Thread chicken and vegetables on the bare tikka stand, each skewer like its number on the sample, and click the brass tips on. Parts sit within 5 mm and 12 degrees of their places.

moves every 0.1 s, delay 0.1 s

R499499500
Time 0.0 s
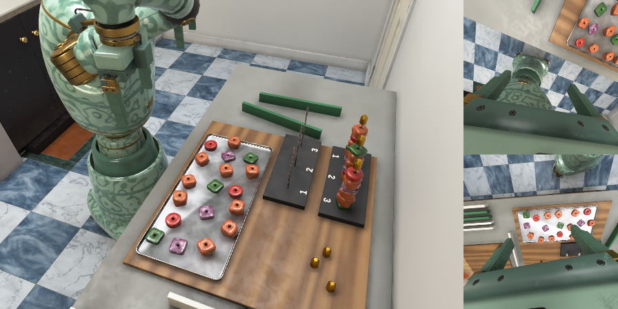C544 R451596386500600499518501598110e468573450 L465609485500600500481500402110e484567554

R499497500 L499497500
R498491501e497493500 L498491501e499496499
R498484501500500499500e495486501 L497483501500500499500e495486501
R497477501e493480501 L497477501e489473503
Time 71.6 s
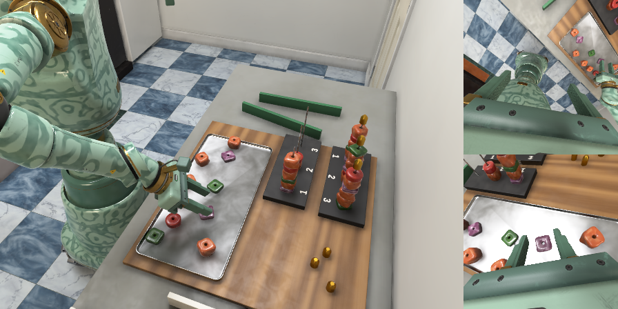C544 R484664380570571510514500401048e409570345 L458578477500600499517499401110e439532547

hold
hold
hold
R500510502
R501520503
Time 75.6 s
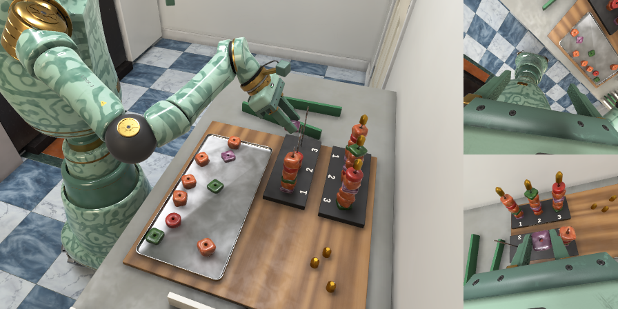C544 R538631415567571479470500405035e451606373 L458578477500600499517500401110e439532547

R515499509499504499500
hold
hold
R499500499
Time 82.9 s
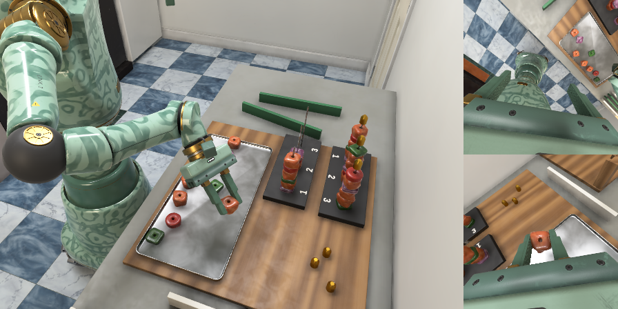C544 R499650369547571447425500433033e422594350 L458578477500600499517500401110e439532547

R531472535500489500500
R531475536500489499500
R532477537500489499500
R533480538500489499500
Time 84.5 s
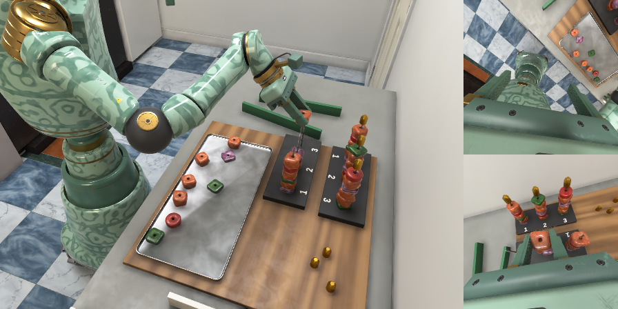C544 R543630418566571475465500406033e457609383 L458578477500600499517500401110e439532547

R500502500
R500505499
R500508499
R500510499
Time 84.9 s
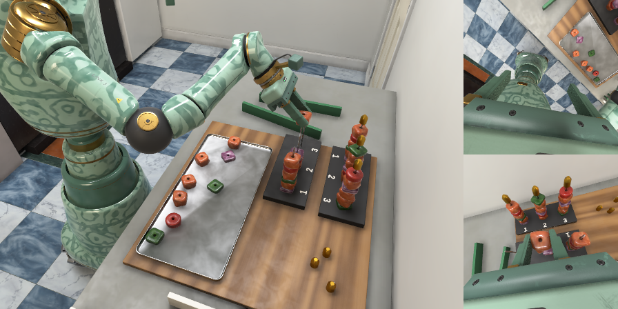C544 R544631418566571475465500406033e457609383 L458578477500600499517499401110e439532547

R499514500
R499518500
R499525500
R499532500
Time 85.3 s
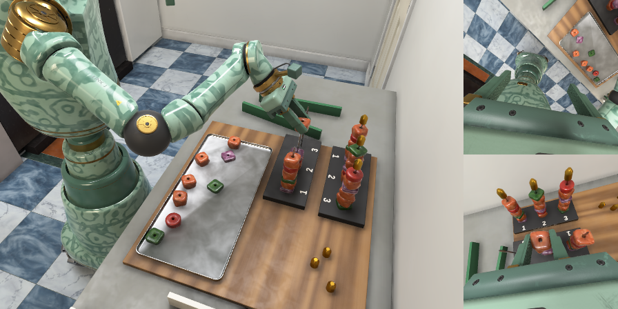C544 R544637418566571475465500406033e456611383 L458578477500600499517499401110e439532547

R499535500
R499534500
R500526500
R499516500
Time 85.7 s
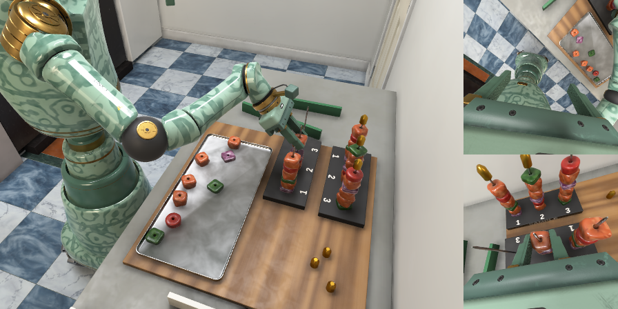C544 R544651418566571475465500406033e454616384 L458578477500600499517499401110e439532547

R499507500
hold
hold
hold
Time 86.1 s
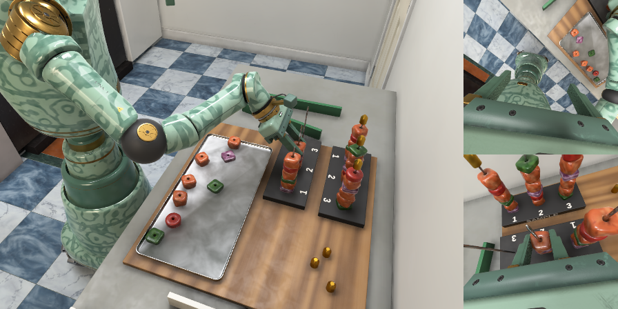C544 R544656418566571475465500406033e453617384 L458578477500600499517499401110e439532547

R499499500500500500511
hold
hold
hold
R495500502
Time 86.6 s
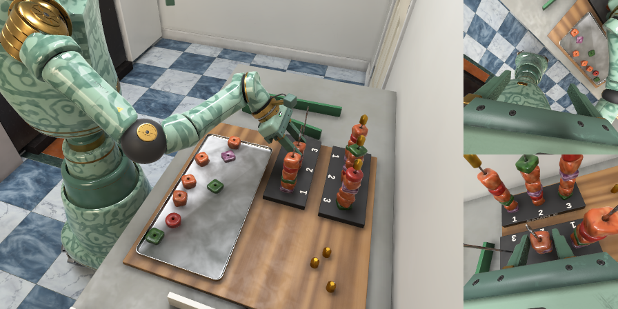C544 R544656418566571475465500406044e453617384 L458578477500600499517499401110e439532547

R485500506
R475500511
R469501516500501500500
R464504519500502500500
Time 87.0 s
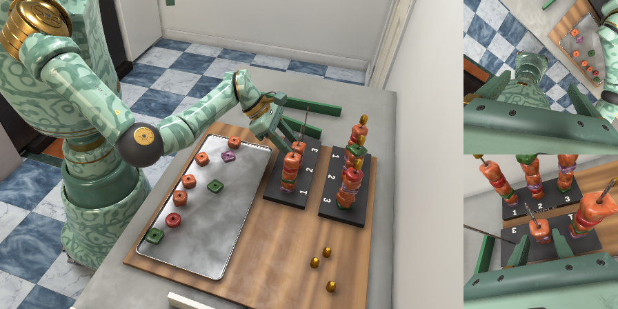C544 R537656421566570475465500406044e451618383 L458578477499600499517499401110e439532547

R461505522500503500500
R460506524500503500505
R459506525500503501500
R460507524500503501500
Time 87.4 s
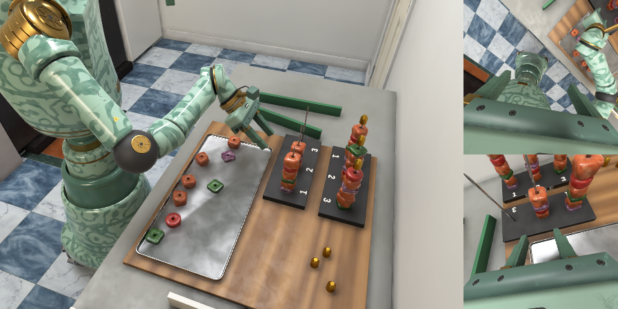C544 R521658431566570473462500407049e447624384 L458578477499600499517499401110e439532547

R461507523500503500500
R465507522500503500500
R469505519
R478504514
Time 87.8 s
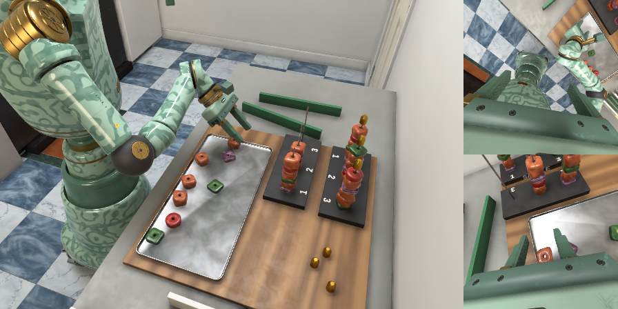C544 R506661440565571471459500409049e443633390 L458578477499600499517500401110e439532547

R489502507
hold
R500500500500501500500
hold
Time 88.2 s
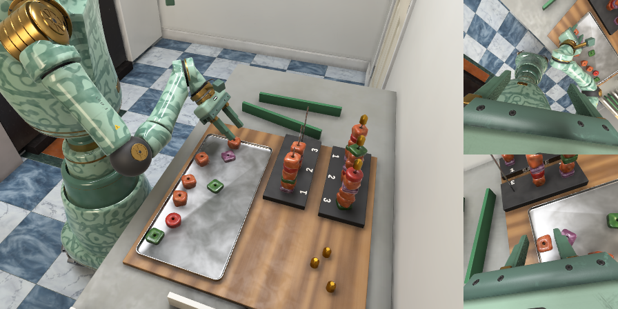C544 R502662443565571471458500409049e440637393 L458578477500600499517499401110e439532547

hold
R500503500500493500493
R501507501500486500500
R501512500500489500500
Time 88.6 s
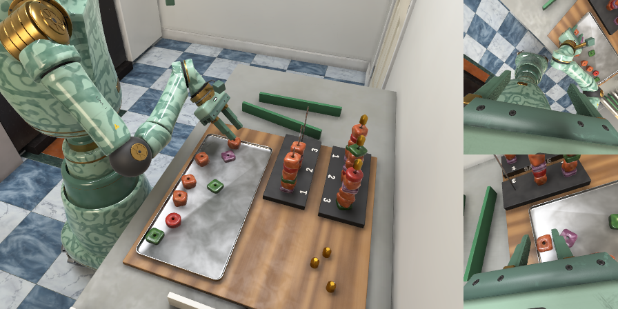C544 R502663443566571474463500407042e440636392 L458578477500600499517499401110e439532547

R500516500
R499517501
R500514501
R500508500
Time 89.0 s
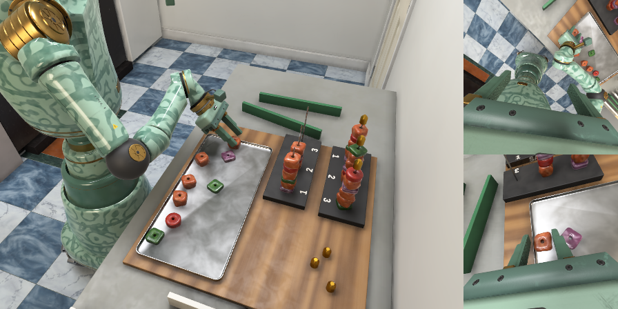C544 R502669443567571479470500405042e440633387 L458578477500600499517499401110e439532547

hold
hold
R499499500500500500490
hold
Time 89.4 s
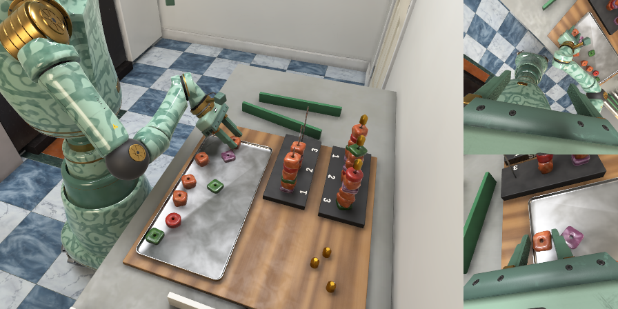C544 R502671443567571479470500405037e440633387 L458578477500600499517499401110e439532547

hold
hold
R503487498
R507474496
R514464492
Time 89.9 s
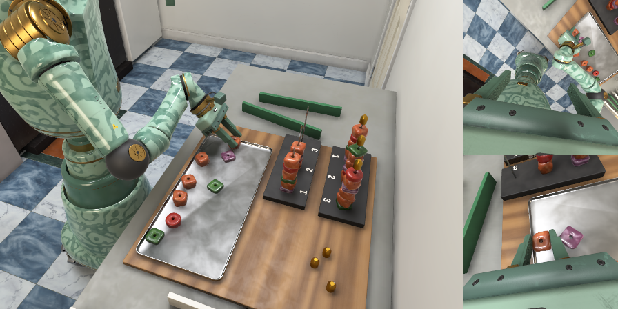C544 R503669443567571479470500405033e440633387 L458578477500600499517499401110e439532547

R519461489e514484495
R525459485500501500500e516480494
R529459483
R532460482500502500500
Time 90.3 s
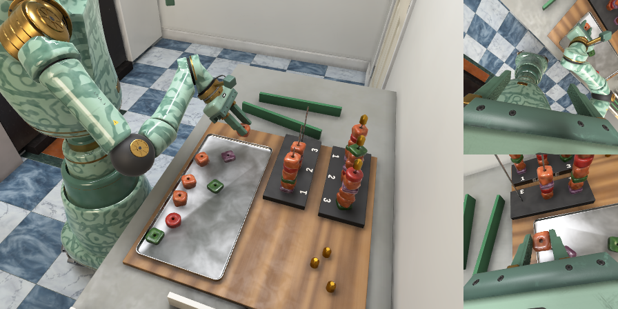C544 R510654438567571478469500405033e445627385 L458578477500600499517499401110e439532547

R533462480
R535466479
R537469478500501499500
R538474477
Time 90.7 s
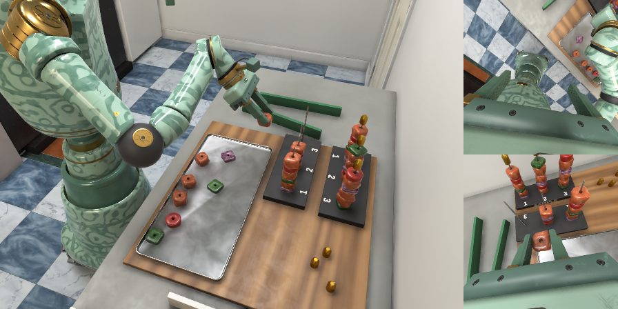C544 R524638430566571477467500405033e451618383 L458578477500600499517499401110e439532547

R538479477499501499500
R534487480
R528493484500501499500
R516497490
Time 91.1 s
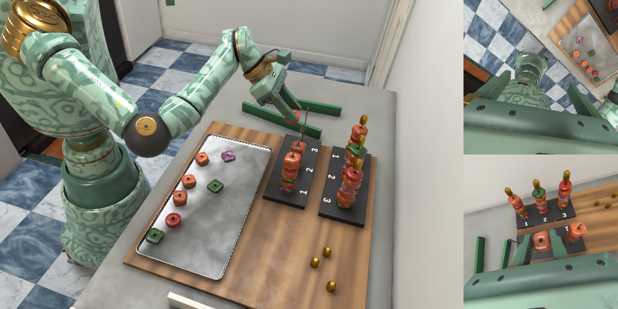C544 R539629421566571476466500406033e456611383 L458578477500600499517499401110e439532547

R505499497
hold
hold
hold
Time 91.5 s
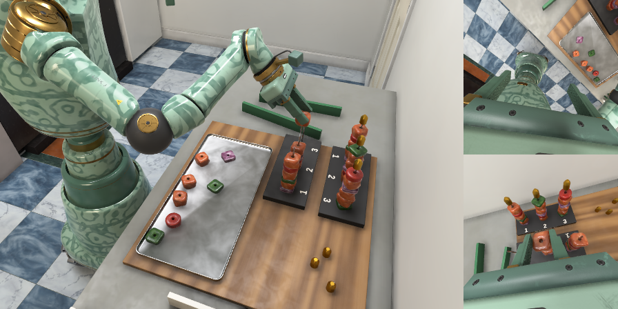C544 R543629418567570475465500406033e457610384 L458578477500600499517499401110e439532547

R500500500
R500501500
R501503500
R501506500
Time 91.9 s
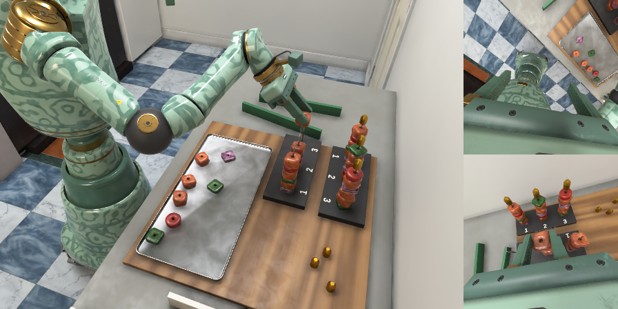C544 R544629418567570475465500406033e457610384 L458578477500600499517499401110e439532547

R500509500
R499512500
R499515500
R499522500
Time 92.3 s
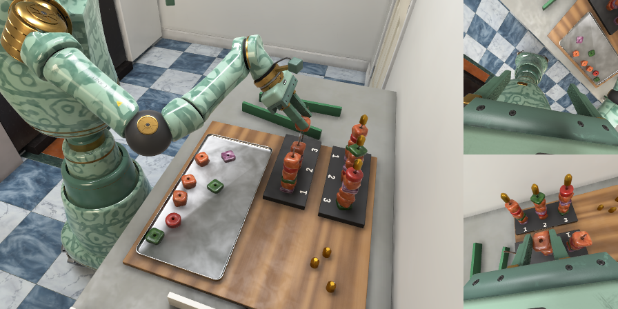C544 R544633418567570475465500406033e456611384 L458578477500600499517499401110e439532547

R499529500
R499527500
R499517500
R499509500
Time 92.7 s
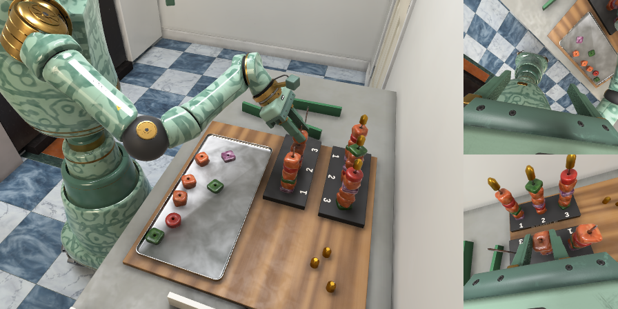C544 R544644418567570475465500406033e454615384 L458578477500600499517499401110e439532547

R499509500
R500508500
R500504500
hold
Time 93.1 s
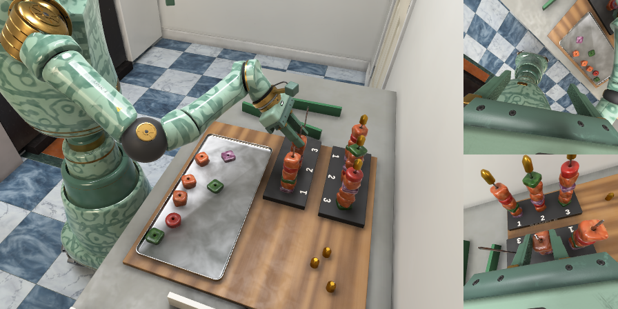C544 R544647418567570475465500406033e453616384 L458578477500600499517499401110e439532547

R499500500500500501500
hold
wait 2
R499500500500500500511
hold
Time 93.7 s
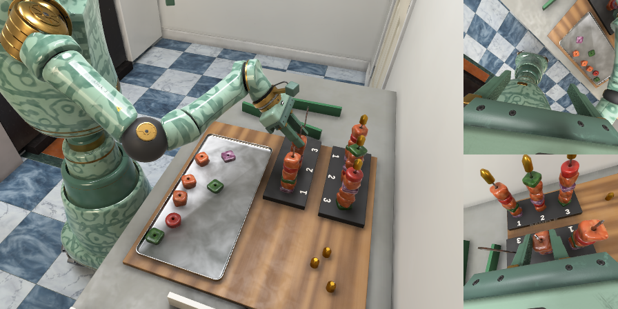C544 R544647418566571475465500406033e454616384 L458578477500600499517499401110e439532547

hold
R500499500
R494497501
R484494504
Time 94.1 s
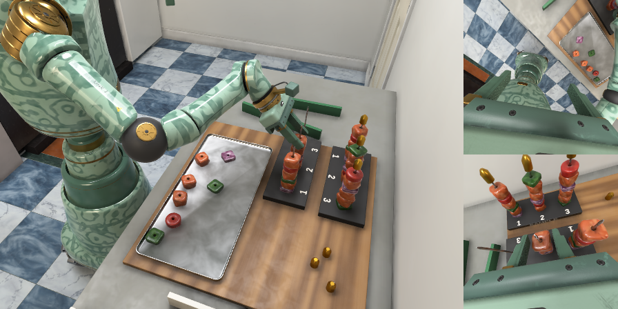C544 R544648418566571475465500406044e453616384 L458578477500600499517499401110e439532547

R472493504500502500500
R462495502500506500500
R456500497500508500500
R454506491500509500500
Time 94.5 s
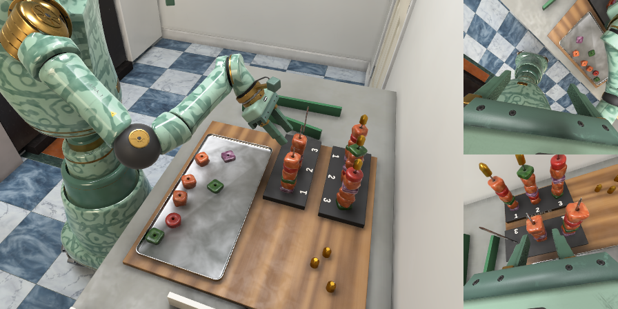C544 R531646420565571473461500408044e450618381 L458578477499600499517499401110e439532547

R454513486500510501504
R455517482500510501500
R457520479499510501500
R459522477499510500500
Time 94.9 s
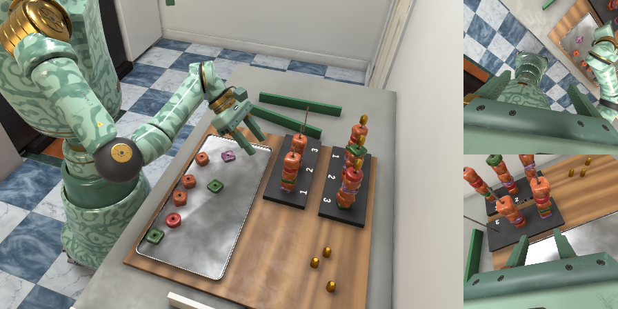C544 R513651414561571465450500414048e441621374 L458578477499600499517499401110e439532547

R460523477500510500500
R461523477500510501500
R464520479500509501500
R468515482500508500500
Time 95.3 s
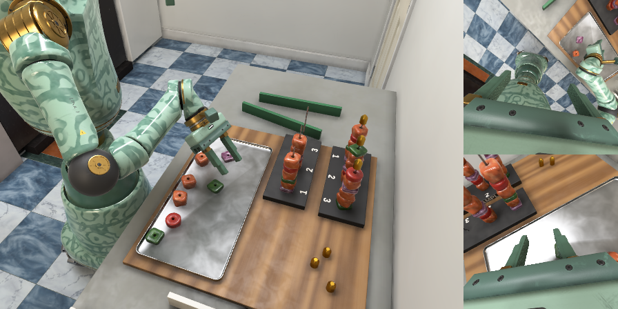C544 R496660405556571457439500421048e431622367 L458578477499600499517499401110e439532547

R476509487499505500500
R488504493
R497502498500501501500
hold
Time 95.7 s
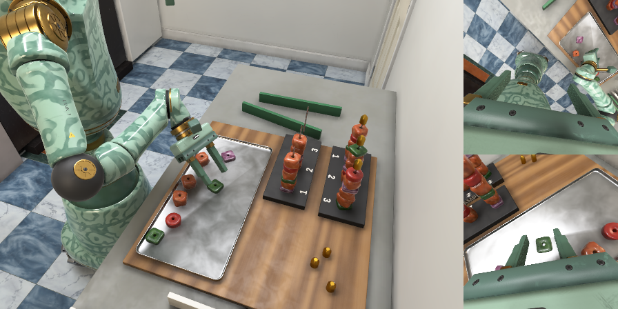C544 R488664401554570453434500425048e425621363 L458578477500600499517499401110e439532547

hold
R500510502
R500520503
R500522502
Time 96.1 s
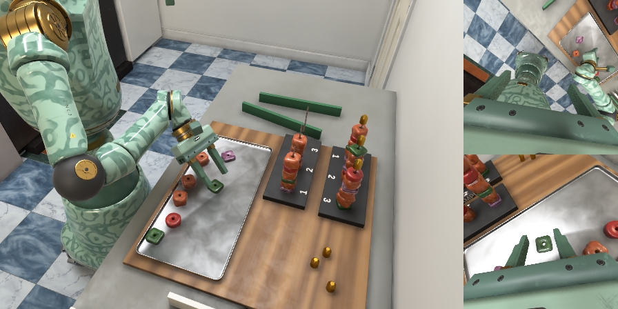C544 R489667401553571453434500425048e425622363 L458578477500600499517499401110e439532547

R500517500
R499510500
hold
R499500500500501500500
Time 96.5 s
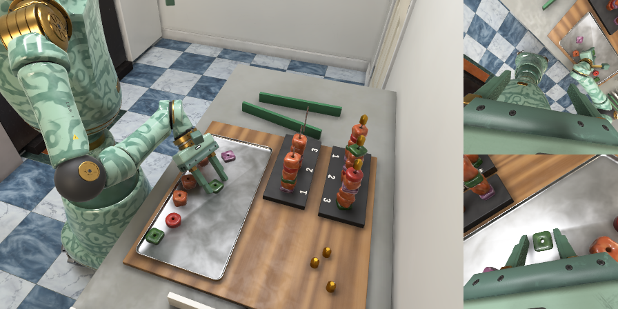C544 R489673401553571453434500425048e424624365 L458578477500600499517500401110e439532547

R500500500500501500485
hold
hold
R499499500
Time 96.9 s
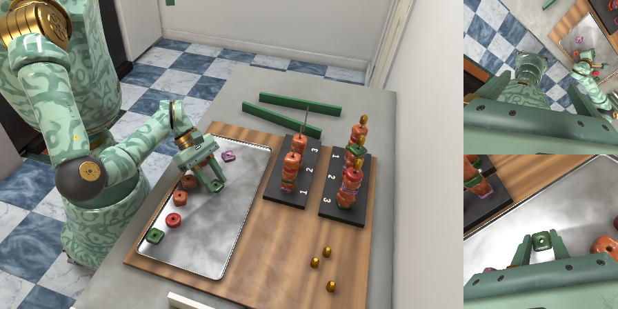C544 R489673401552571453433500426035e424624365 L458578477500600499517499401110e439532547

hold
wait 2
R503488501500499500500
R508476503
R516467505500497500500
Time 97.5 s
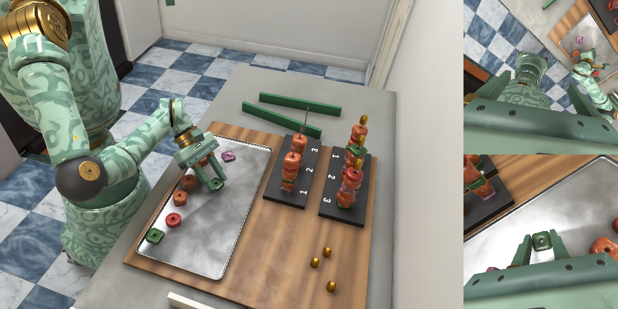C544 R490670401553571453434500425035e425624365 L458578477500600499517500401110e439532547

R523464508500494500500
R529463509500492500500
R532463511500492499500
R535464512500492499500
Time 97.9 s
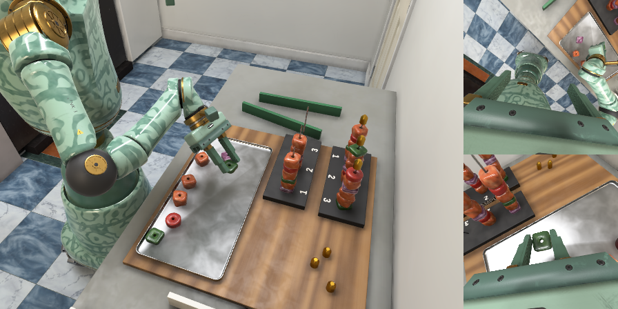C544 R500655405556571458440500420035e430621366 L458578477500600499517500401110e439532547

R537465512500492500500
R538468512500492500500
R539470513500492499500
R541474514500492499500
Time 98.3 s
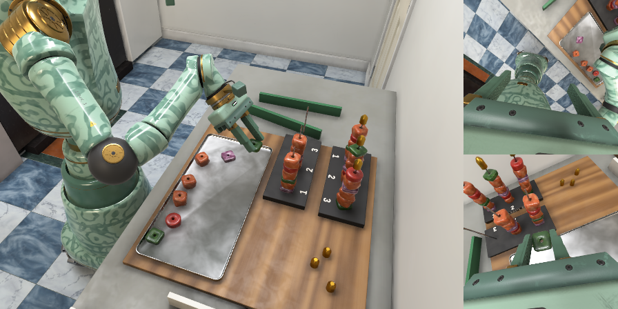C544 R515642409560571464450499414035e440618371 L458578477500600499517500401110e439532547

R543476514500492499500
R543481514500492499500
R541486514500492499500
R536492513500493499500
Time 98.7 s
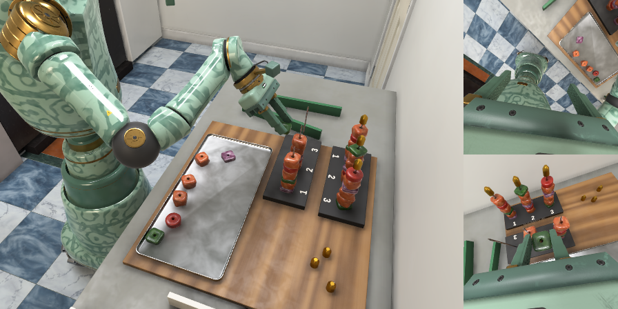C544 R533633415564571471459499409035e450615378 L458578477500600499517500401110e439532547

R530495510500495499500
R517498506500497499500
hold
hold
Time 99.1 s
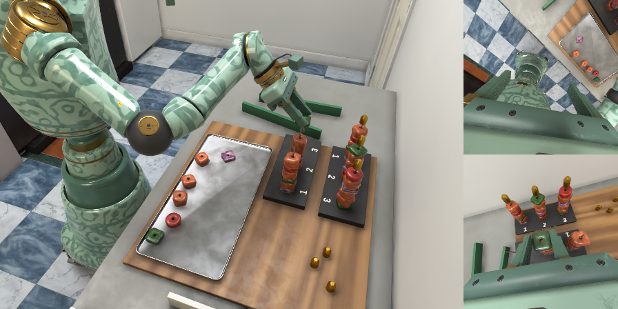C544 R544631418566571475465499406035e456612385 L458578477500600499517500401110e439532547

hold
hold
R500500500
R500501500
R499503500
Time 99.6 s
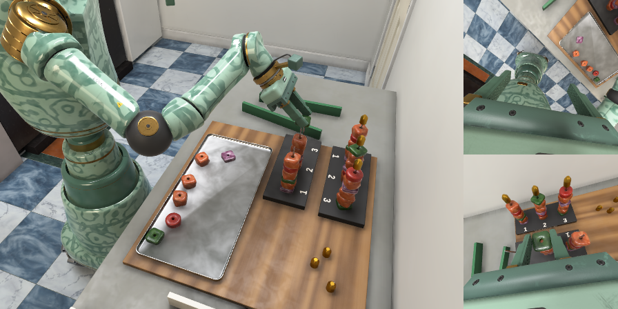C544 R544631418566571475465500406035e456612384 L458578477500600499517499401110e439532547

R499507501
R499509500
R499512500
R499515500
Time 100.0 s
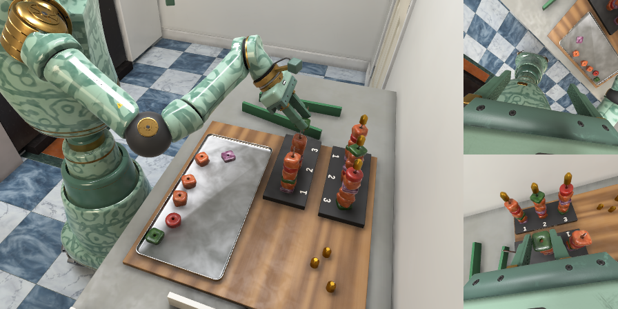C544 R544634418566571475465500406035e456613384 L458578477500600499517499401110e439532547

R499516500
R500513500
R500511500
R499510500
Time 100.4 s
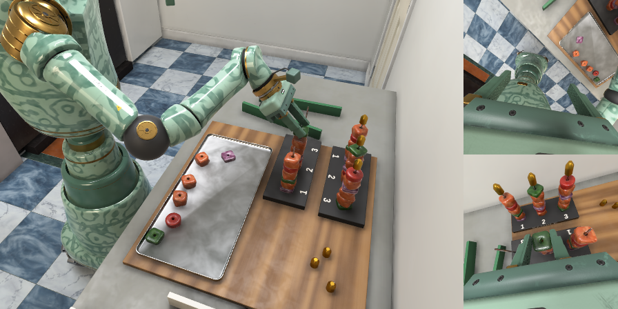C544 R544640418566571475465500406035e454615384 L458578477500600499517499401110e439532547

R499508500
R499504500
hold
hold
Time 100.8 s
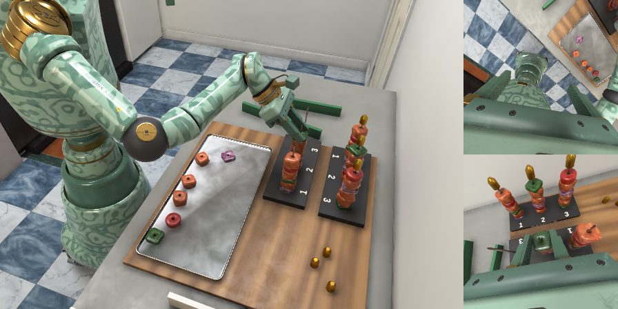C544 R543643418566571475465500406035e454616384 L458578477500600499517499401110e439532547

hold
R500499500500500500511
hold
hold
hold
